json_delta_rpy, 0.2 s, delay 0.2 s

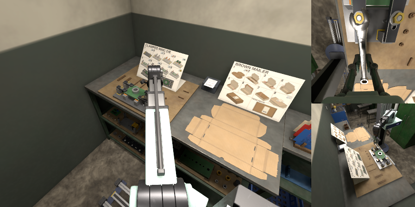R 412 -485 122, 0 -1 -100, 3 -100 1, 17. Base. Camera 1 102 792, 41 -59 -70, -83 -56 0

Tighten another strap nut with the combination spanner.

{"arm": {"rotation": {"roll": -0.1, "pitch": -0.1, "yaw": -0.1}, "grip": 0.09}}
